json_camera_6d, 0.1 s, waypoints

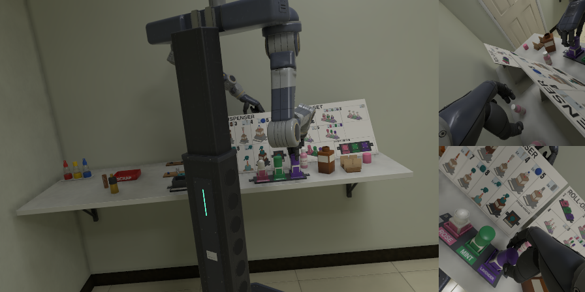R 335 46 1488, 12 96 23, -14 -22 97, 29, tips 14 23 124, 24 67 125, 7 68 125, -10 40 61, -21 39 55. L 185 -146 1795, 12 96 25, -99 9 13, 50, tips 16 -14 124, 24 -79 125, 6 -79 125, -10 -40 66, -21 -39 60. Base. Camera 532, -12 -96 -24
{"right": {"position": [0.335, 0.046, 1.488], "rotation": [-0.983, 0.149, -0.105, -0.136, -0.217, 0.967], "gripper": 0.029, "thumb": [0.014, 0.023, 0.124], "index": [0.024, 0.067, 0.125], "middle": [0.007, 0.068, 0.125], "ring": [-0.010, 0.040, 0.061], "little": [-0.021, 0.039, 0.055]}, "left": {"position": [0.185, -0.146, 1.795], "rotation": [-0.105, 0.260, -0.960, -0.987, 0.091, 0.133], "gripper": 0.050, "thumb": [0.016, -0.014, 0.124], "index": [0.024, -0.079, 0.125], "middle": [0.006, -0.079, 0.125], "ring": [-0.010, -0.040, 0.066], "little": [-0.021, -0.039, 0.060]}, "base": [0.000, 0.000, 0.000]}

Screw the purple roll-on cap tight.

{"right": {"position": [0.335, 0.048, 1.489], "rotation": [-0.916, 0.011, 0.400, 0.383, -0.265, 0.885], "gripper": 0.015, "thumb": [0.017, 0.046, 0.117], "index": [0.022, 0.054, 0.122], "middle": [0.006, 0.056, 0.121], "ring": [-0.010, 0.040, 0.058], "little": [-0.021, 0.039, 0.053]}, "left": {"position": [0.185, -0.146, 1.796], "rotation": [-0.105, 0.259, -0.960, -0.987, 0.091, 0.133], "gripper": 0.050, "thumb": [0.016, -0.014, 0.124], "index": [0.024, -0.080, 0.125], "middle": [0.006, -0.079, 0.125], "ring": [-0.010, -0.040, 0.065], "little": [-0.021, -0.039, 0.059]}, "base": [0.000, 0.000, 0.000]}
